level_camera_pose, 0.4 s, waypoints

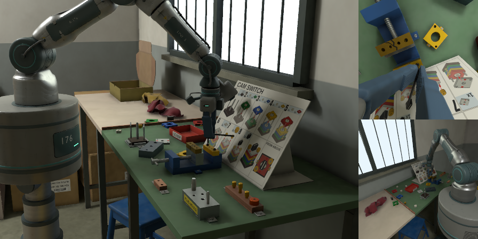R 111 408 1342, 2 100 4, 29 -5 95, 4. Base. Camera 509, 0 25 97, 100 -1 0
R528602586502600504529495595004 B500500500

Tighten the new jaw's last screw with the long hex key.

R528604585502600504538496592000 B501500500
